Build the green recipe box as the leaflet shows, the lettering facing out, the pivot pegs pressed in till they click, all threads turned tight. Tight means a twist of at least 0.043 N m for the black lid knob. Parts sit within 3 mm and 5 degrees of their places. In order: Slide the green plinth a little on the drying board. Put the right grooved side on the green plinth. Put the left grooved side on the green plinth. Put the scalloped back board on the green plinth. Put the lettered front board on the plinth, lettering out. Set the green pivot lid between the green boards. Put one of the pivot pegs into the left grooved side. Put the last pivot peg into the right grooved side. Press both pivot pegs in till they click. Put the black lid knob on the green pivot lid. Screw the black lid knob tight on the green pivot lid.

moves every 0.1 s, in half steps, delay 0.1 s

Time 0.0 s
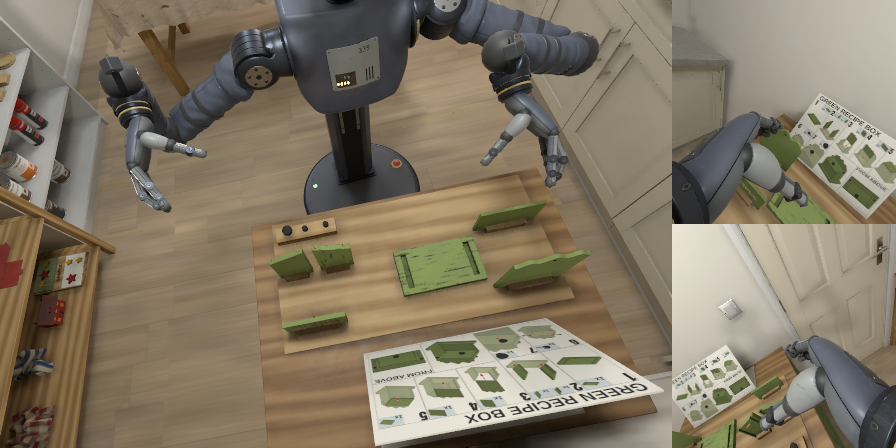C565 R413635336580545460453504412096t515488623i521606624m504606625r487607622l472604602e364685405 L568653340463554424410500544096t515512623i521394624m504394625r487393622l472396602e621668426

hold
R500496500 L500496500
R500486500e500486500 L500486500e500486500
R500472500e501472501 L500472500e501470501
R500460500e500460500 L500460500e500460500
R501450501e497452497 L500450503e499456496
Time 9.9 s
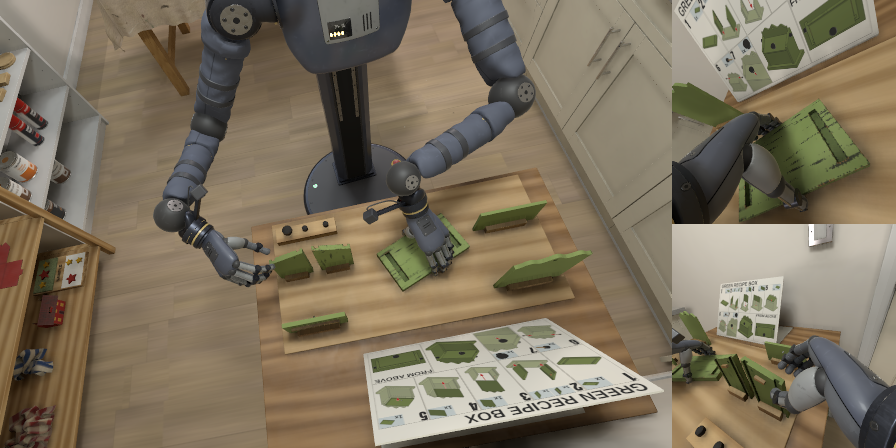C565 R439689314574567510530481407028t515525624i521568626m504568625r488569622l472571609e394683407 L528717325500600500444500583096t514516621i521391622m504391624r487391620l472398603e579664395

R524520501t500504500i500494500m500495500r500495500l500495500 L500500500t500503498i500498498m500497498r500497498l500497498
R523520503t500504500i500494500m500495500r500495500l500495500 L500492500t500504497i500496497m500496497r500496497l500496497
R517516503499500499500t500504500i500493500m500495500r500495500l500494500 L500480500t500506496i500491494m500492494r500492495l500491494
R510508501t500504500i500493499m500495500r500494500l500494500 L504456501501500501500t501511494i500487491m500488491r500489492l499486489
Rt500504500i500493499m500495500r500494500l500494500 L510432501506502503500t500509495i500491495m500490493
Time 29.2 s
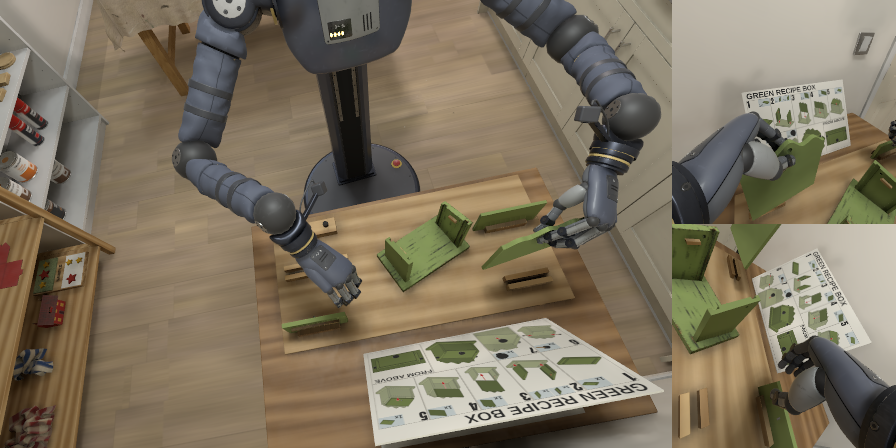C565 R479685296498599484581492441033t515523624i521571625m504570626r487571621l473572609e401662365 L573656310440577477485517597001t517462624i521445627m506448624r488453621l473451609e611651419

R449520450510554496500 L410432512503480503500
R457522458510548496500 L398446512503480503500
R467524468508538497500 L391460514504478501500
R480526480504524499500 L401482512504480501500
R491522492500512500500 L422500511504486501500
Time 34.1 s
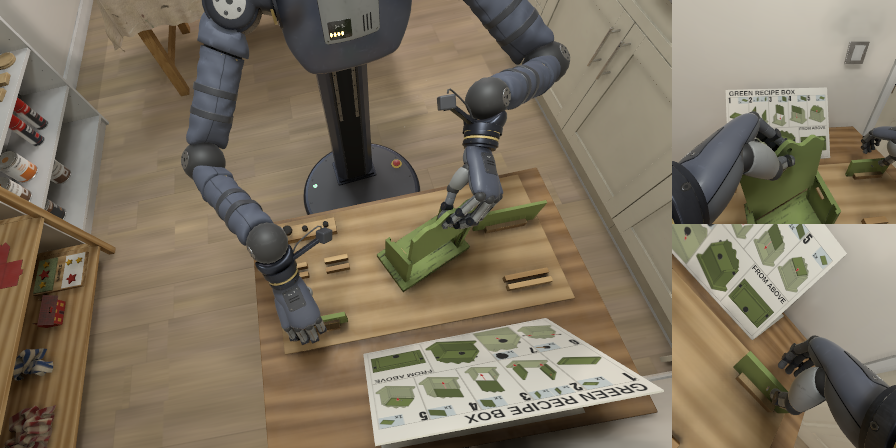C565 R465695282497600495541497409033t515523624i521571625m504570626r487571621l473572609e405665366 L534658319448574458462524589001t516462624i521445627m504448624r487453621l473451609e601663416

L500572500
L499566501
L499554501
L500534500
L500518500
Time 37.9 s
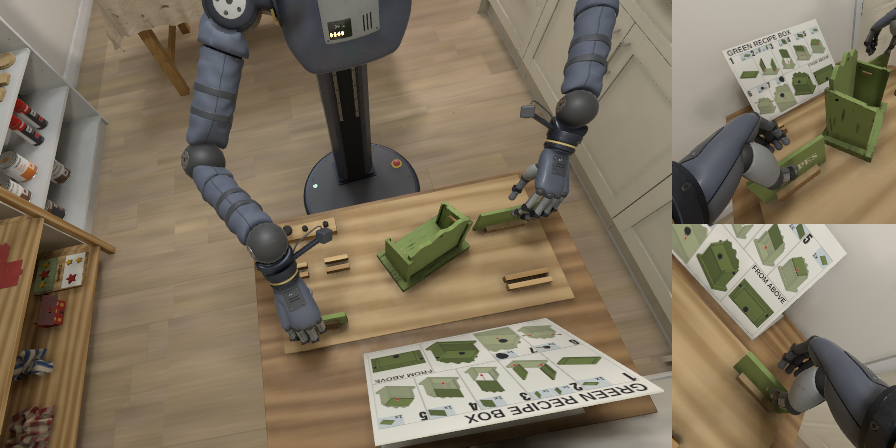C565 R465695282497600495541496409033t515523624i521571625m504570626r487571621l473572609e405665366 L581695344460590484504519598030t515476625i521431626m504431625r488430622l473428609e624637449

L489524497499500499500t500495500i500506500m500505500r500505500l500505500
L489524497t500495500i500506500m500505500r500505500l500505500
L491518497t500495500i500506500m500505500r500505500l500505500
L496510499t500495500i500507500m500505500r500505500l500505500
Lt500495500i500507500m500505500r500505500l500505500
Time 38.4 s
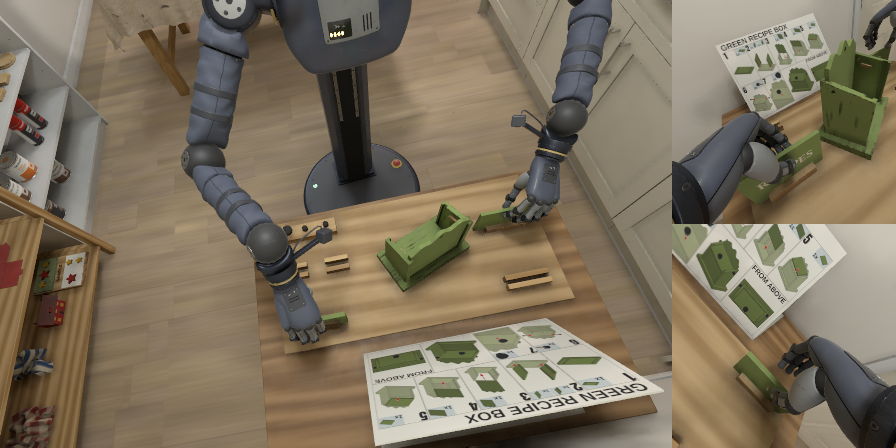C565 R466695282497600495541496409033t515523624i521571625m504570626r487571621l473572609e405665366 L578700343461590484504520598012t515467625i521441626m504439625r488439622l473437609e623640447

L500500500t500499500i500502500m500505500r500505500l500505500
Li500501499m500506500r500505500l500505500
Lm500506500r500505500l500505500
Lt500489496i500510497m500501498r500507500l500506500
L500498500t502472488i499518493m501504496l500505500
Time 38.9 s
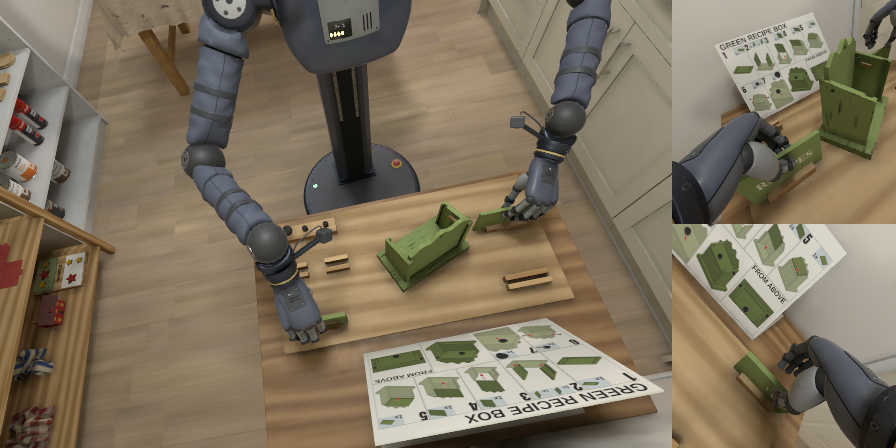C565 R465695282497600495541496409033t515523624i521571625m504570626r487571621l473572609e405665366 L578701343461591484504520598006t516466625i521443626m504447626r488447622l472445609e623641447

L499490501t505459477i498526488m501508494
L500472500t505457475i498528486m501510495
L499452501t505459476r501507496
L494434503i498529485
L487420507501498499500m500511494
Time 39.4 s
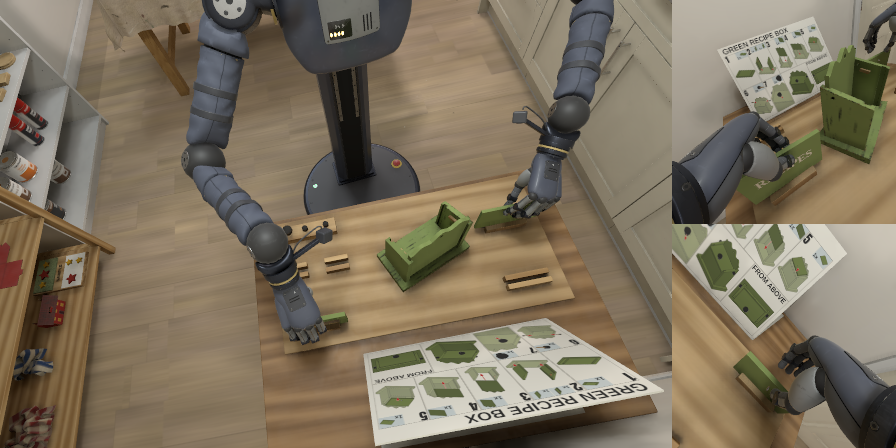C565 R466695282497600495541497409033t515523624i521571625m504570626r487571621l473572609e405665366 L578695343461590483504520598001t517461624i521444626m505447624r487451622l472450609e623638448

L475406512503494500500t504460476
L461396515503490500500
L442396513503488500500
L428406511503486500500e500494469
L414426502504484501500
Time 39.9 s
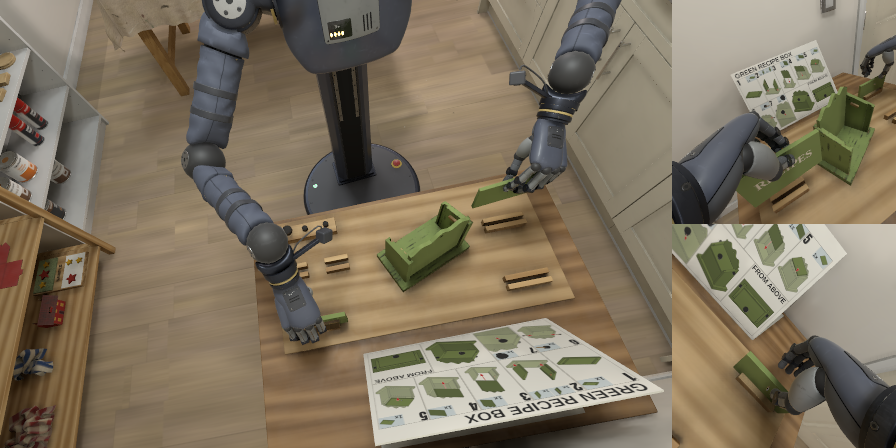C565 R466695282497600495541497409033t515523624i521571625m504570626r487571621l473572609e405665366 L572673345462591483499518598001t517461624i521444626m504447624r487452621l472450609e625631449

L405446491504482501500
L395468476503480500500
L391486463503478500500
L389504450506480500500
L398516445506482500500e409542369
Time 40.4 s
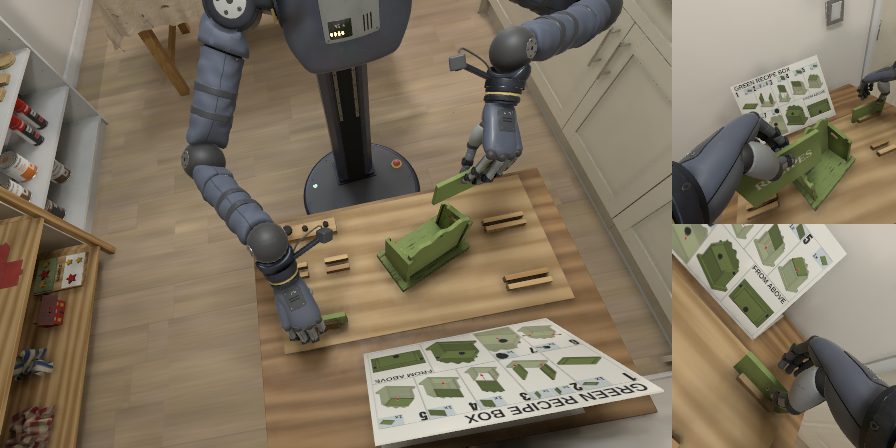C565 R466695282497600495541497409033t515523624i521571625m504570626r487571621l473572609e405665366 L544657341466591479480515597001t517461624i521444626m504447624r487452621l472450609e617643423

L415524450503484500500t503460477i498530485m500510495e421528403
L439526462501488499500
L467522479
L487516490500498500500
L497510497
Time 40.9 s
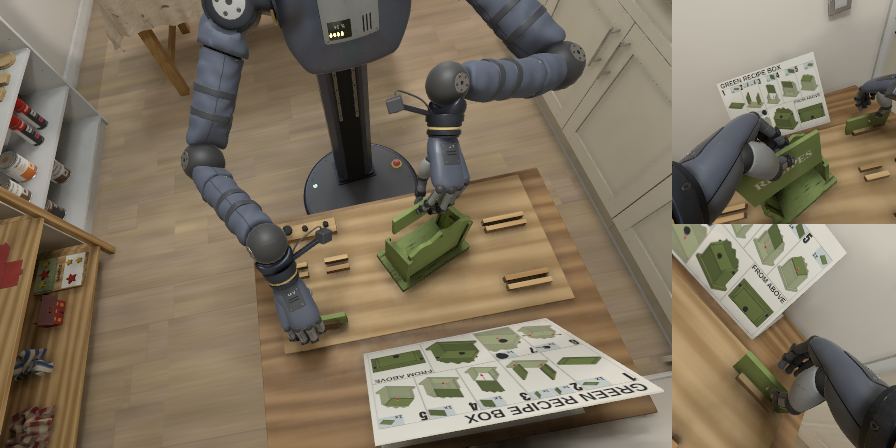C565 R465695282498600495541496409033t515523624i521571625m504570626r487571621l473572609e405665366 L524663330469592478469512594001t517462624i521444627m503448624r487452621l472450609e599650400

hold
hold
hold
Lt504461477i498530484m502509495r502506497
hold
Lt503461477
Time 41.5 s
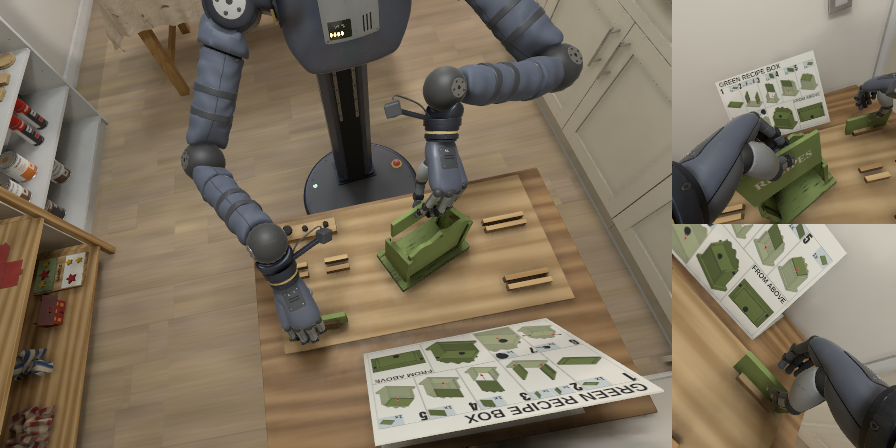C565 R465695282498600495541496409033t515523624i521571625m504570626r487571621l473572609e405665366 L523664329469592477468512594001t517462624i521444627m503448624r487452621l472450609e598651400

hold
Lt502460476
Lt501460476
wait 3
L503508500503494506500
L504518501504490510500
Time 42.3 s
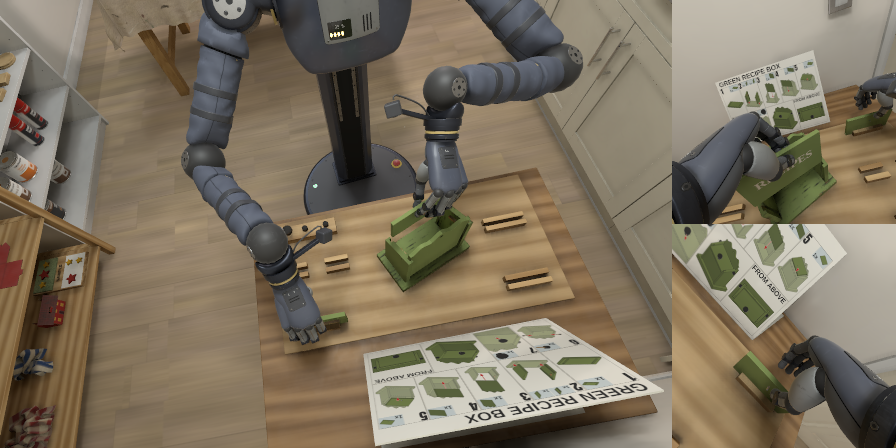C565 R465695282497600495541497409033t515523624i521571625m504570626r487571621l473572609e405665366 L523664329468592477468512594001t517462624i521444627m505447624r488452621l472450609e598651400

L504522501504492507500
L501518499
L500514497
L499508496
L499504496
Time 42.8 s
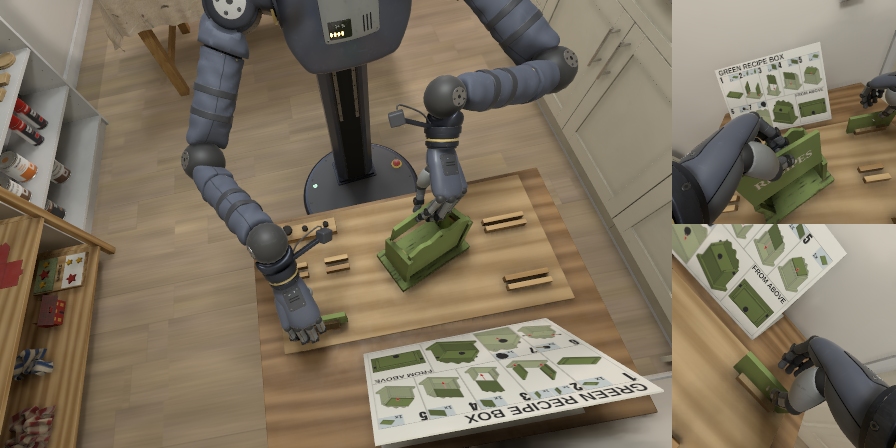C565 R465695282497600495541497409033t515523624i521571625m504570626r487571621l473572609e405665366 L524669329465591478463508592001t517462624i521444627m505447624r488452621l472450609e598654402

L499504496499500501500
L500506497
L503508500499502501500
L501508504494504500500
L499506507491504497500
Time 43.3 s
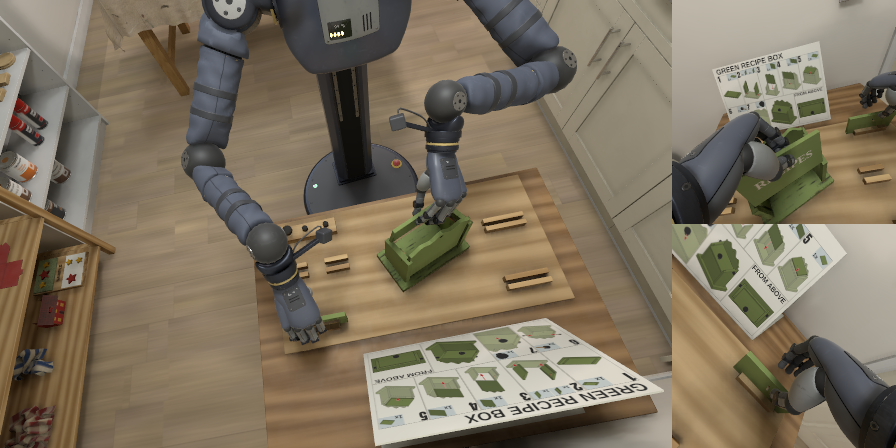C565 R465695282498600495541496409033t515523624i521571625m504570626r487571621l473572609e405665366 L524671328464591477464509593001t517462624i521444627m505447624r488452621l472450609e598655402

L497506511487502496500
L497506511486500494500
L499504510490500496500
hold
hold
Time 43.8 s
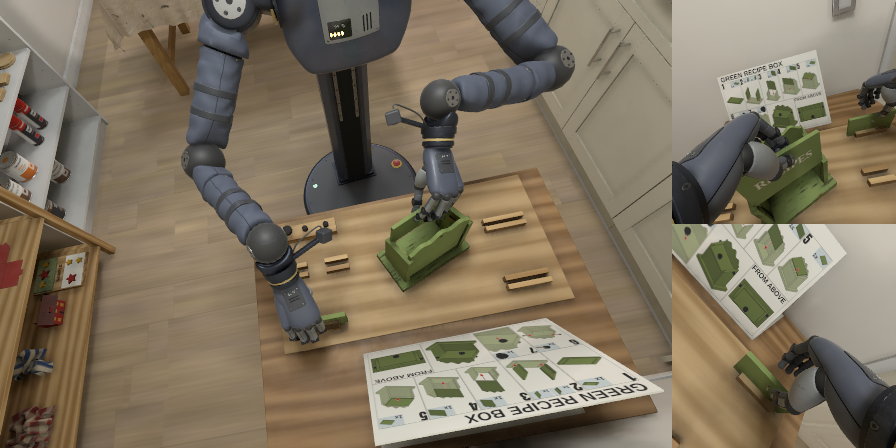C565 R465695282498600495541496409033t515523624i521571625m504570626r487571621l473572609e405665366 L524672330467589469466519592001t517462624i521444627m505447624r488452621l472450609e599658406

hold
L499508501497500500500
L499518504496500499500
L499528507494500497500
L499536504494500497500e503512517
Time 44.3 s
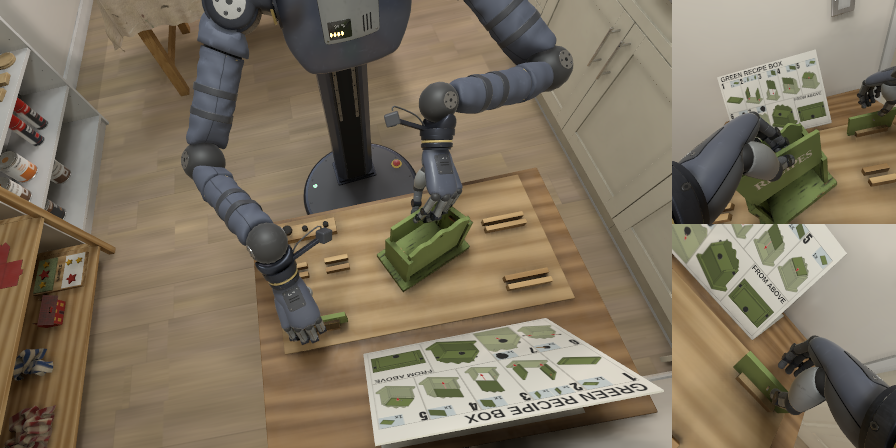C565 R465695282498600495541496409033t515523624i521571625m504570626r487571621l473572609e405665366 L523675331468589467466521591001t517462624i521444627m505447624r488452621l472450609e599659407

L499548504
L499552501
L500558500
L500558500
L500552500
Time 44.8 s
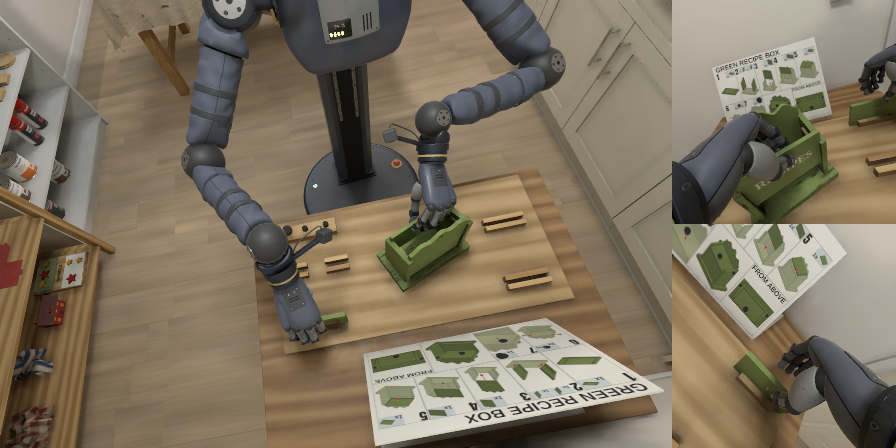C565 R465695282497600495541497409033t515523624i521571625m504570626r487571621l473572609e405665366 L523689331469588466466523591001t517462624i521444627m505447624r488452621l472450609e598664413

L500542500
L500526500e501504507
L500514500
hold
L500502503500500500500
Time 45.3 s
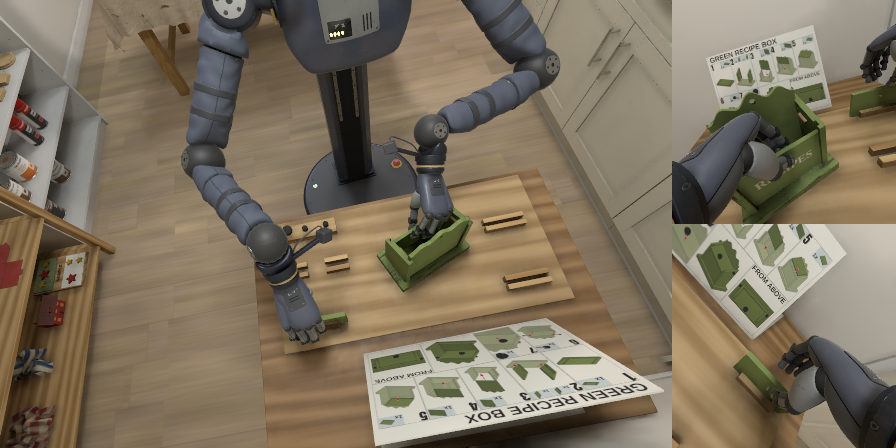C565 R465695282498600495541496409033t515523624i521571625m504570626r487571621l473572609e405665366 L523697331468588465466524591001t517462624i521444627m505447624r488452621l472450609e597667416

hold
L500502500
Lt503469484i499523489m500507496r501505498
L500502500500502500500t501489496i500508497m500502499r500502499
Lt500501500i500499500m500499500r500499500l500499500
Lt500502500i501498500m500498500r500498500l500497500
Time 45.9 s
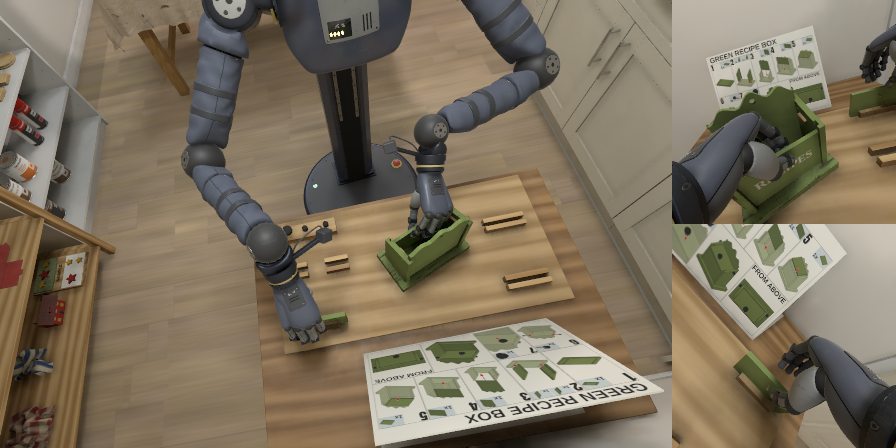C565 R465695282498600495541496409033t515523624i521571625m504570626r487571621l473572609e405665366 L523697331468588465466524591002t517462624i520443627m505447624r488452622l472450609e598667416

Lt499503500i500497500m500497500r500496500l500496500
L503494503t499503500i500497500m500496500r500496500l500495500
L504484507t499511500i500489499m500488501r500484501l500486500
L503466514t499509500m500489501r500486500
L496454521503502497500i500494499m500492500r500491499l499488500
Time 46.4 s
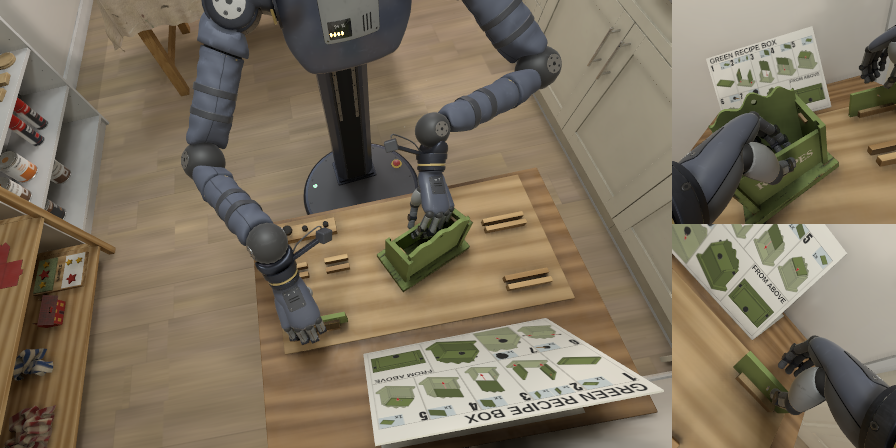C565 R465695282498600495541497409033t515523624i521571625m504570626r487571621l473572609e405665366 L524695332468588466467524591015t516468624i521437626m505440625r488444622l472442609e598666416

L469450529506506491500t499502500r500494499l500493500
L435454532510512487500i500501500e467492442
L407476532513516484500e438500426
L389500528514520480500e416508423
L384528521515520479500e402514432
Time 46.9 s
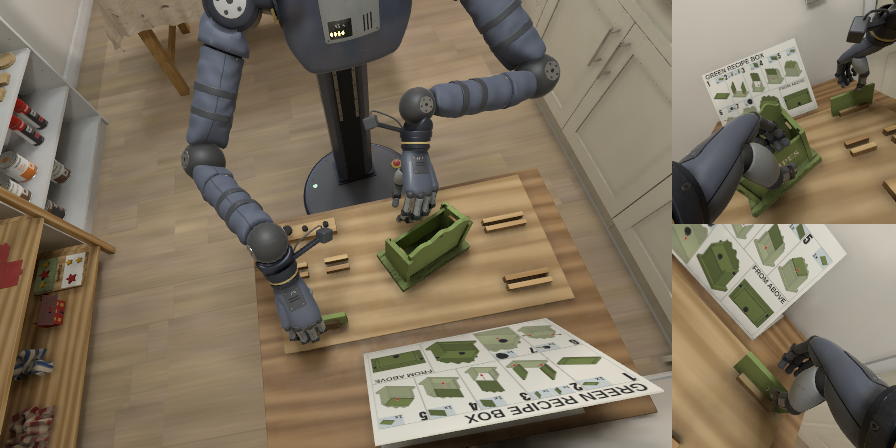C565 R466695282497600495541496409033t515523624i521571625m504570626r487571621l473572609e405665366 L512685340473593473476520595028t515475624i521432626m505432625r488431621l472429609e592664406

L387544513514520480500e399512443
L388556508515522479500e398508450
L391556505515522479500e396502457
L401552504515522479500e399496466
L414546505515520481500e415482467
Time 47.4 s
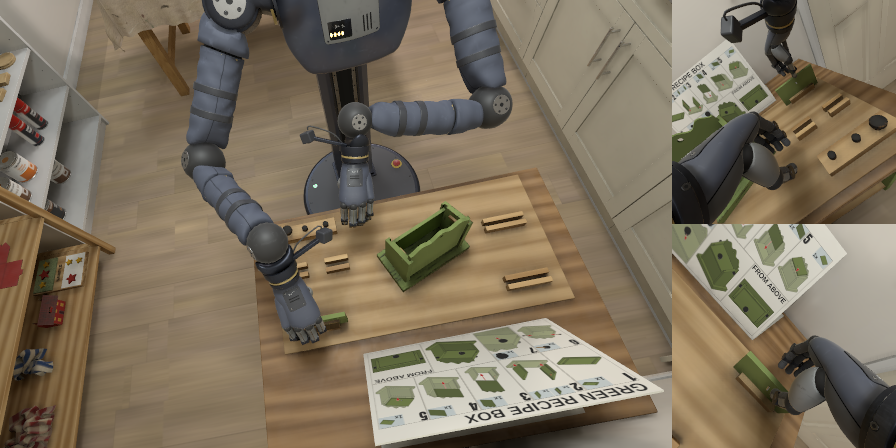C565 R466695282497600495541497409033t515523624i521571625m504570626r487571621l473572609e405665366 L482697344490599491498509600028t515475624i521432626m505432625r488431621l472429609e564667390

L443538503510514487500e446474469
L475528500504506493500e476484485
L494518500501502499500e493498496
hold
hold
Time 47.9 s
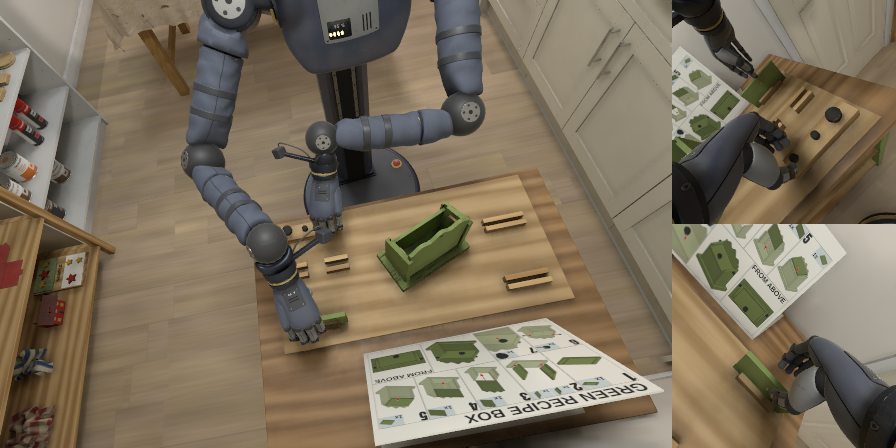C565 R465695282497600495541497409033t515523624i521571625m504570626r487571621l473572609e405665366 L469706345500600500509500600028t515475624i521432626m505432625r488431621l472429609e551663384

hold
L500500500
hold
hold
R500506500t500505500i500497500m500494499r500495500l500495500 L501506501t500496501i500506500m499504501r500504500l500505500
R500514500 L501514501
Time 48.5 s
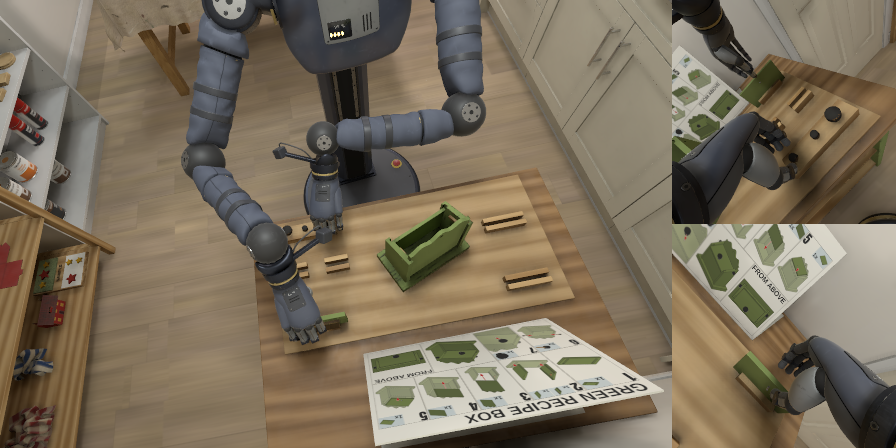C565 R465695282497600495541496409033t515523624i521571625m504570626r487571621l473572609e405665366 L469706345500600500510500600028t515475624i521432626m505432625r488431621l472429609e551663385

R499522499i500497501m500495500r500495500l500495500 L500520500t500495500i500506500m500505500r500504500l500505500
R497524500t500504500i500497500m500496500r500495500l500495500 L500520500t500494500i500506500m500506500r500504500l500506500
R497520500i500496500m500496500r500495500l500495500 L500512500t500494500i500506500m500506500r500504500l500506500
R500514500t500504500i500495500m500495500r500495500l500495500 L500506500t500495500i500507500m500506500r500504500l501506500
R500508500t500504500m500495500r500495500l500495500 Lt500499499i500503499m500506499r500504500l501506500
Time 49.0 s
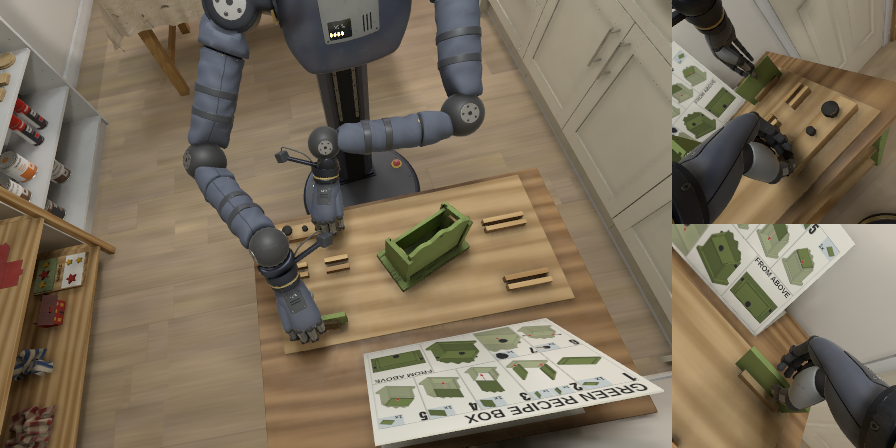C565 R465700282498600495541497409019t515529624i521566625m504562625r487563622l472564609e405666367 L469711345500600500510500600012t515467625i521441626m504440626r488437621l472438609e551665386

Rt500504500i500495500m500495500r500495500l500495500 Li500501499m500506499r500504500l500506500
Rt500504500i500495500m500495500r500495500l500494500 L501500501m500506500r500504500l500505500
Rt500504500i500495500m500495500r500495500l500494500 Lt500492499i500505499m500500499r500509500l500504500
Rt499500500i500494500m500495500r500495500 Lt501484495i499510497m500501498
Rt500508498i499495499m500498499 Lt501481494i499511496m501502497
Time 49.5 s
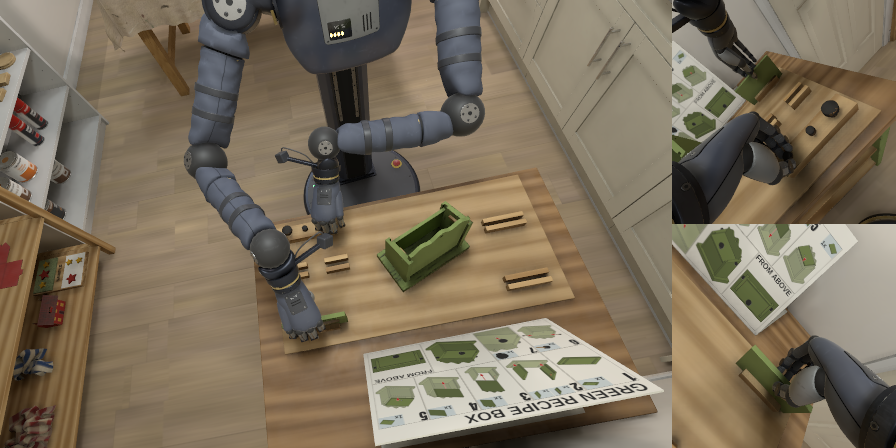C565 R465701282498600495541496409008t515534625i522559626m504555626r487555622l472555609e405667367 L469711345500600500510500600008t515468625i521443626m504446626r488445622l472447610e551665386

Rt503526489i499488494m501495496 Lt502484494m501504498
Rt505541478i498481490m501491494 Lt503485495i499512496
Rt506541475i498477488m501489493
Rt505539477i500475488m500486493r501493497
Rt504537478l500499500 Lt502485495
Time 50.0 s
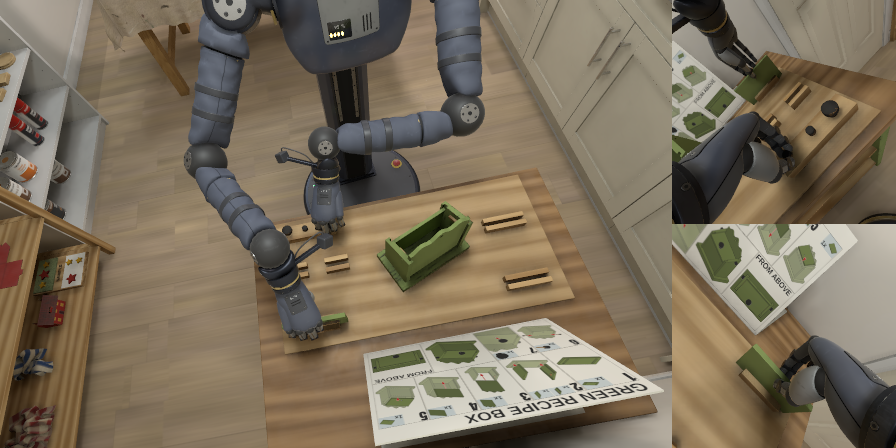C565 R465701282497600495541497409003t516539623i518558625m505555625r487552622l472553609e405667367 L469711345500600500510500600006t515465624i521443626m504445625r488450621l472448609e551665386

Lt501485495
Rt502538478m504488494
hold
hold
hold
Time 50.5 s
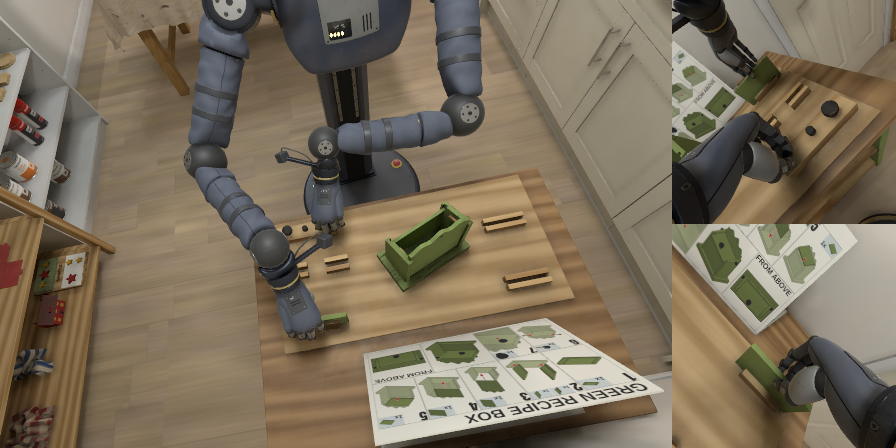C565 R465701282498600495541496409003t518538623i521558625m502554625r487550621l472552609e405666367 L469711345500600500510500600006t515465624i521443626m504445625r488450621l472448609e551665386

Rt502538478m502487493
hold
Rt500538477
Rr501495498
Rt498539477
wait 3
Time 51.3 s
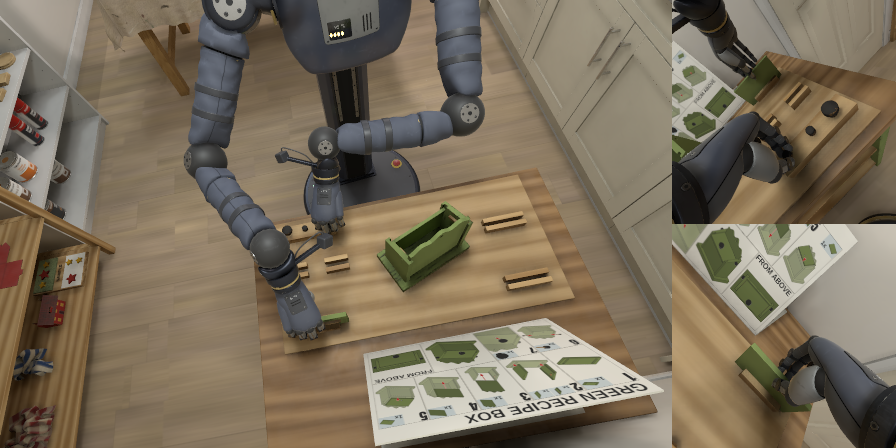C565 R465701282497600495541496409003t518538623i522558625m504554625r487550622l472552609e405666367 L469711345500600500510500600006t515465624i521443626m504445625r488450621l472448609e551665386

hold
R500488500 L500492500
R501474501 L501482501
R501454504500498503500 L503468500500498500500
R504444507497494509500 L510456501501496504500
R510444518493482518500 L531448502503492514500
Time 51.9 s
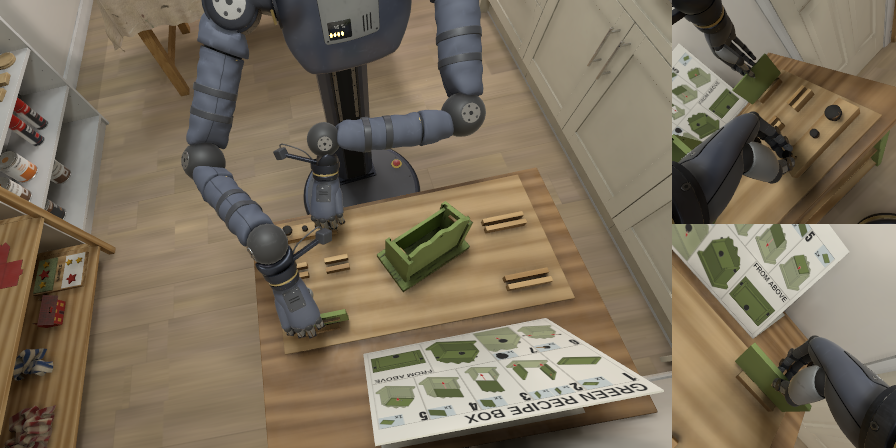C565 R465694282496600495542497409003t518538623i522558625m504554625r487550622l472552609e405665366 L469706345499600500508500600006t515465624i521443626m504445625r488450621l472448609e552664385

R519454532488470530500 L555446504505484524500e569498512
R526462542483462540500 L578448506506478534500e592506529
R527472549482456547500 L592450509506474540500e607514548
R527476555481454548500 L602450510508470544500e611516567
R528478558482454547500 L606448512508468547500e613510579
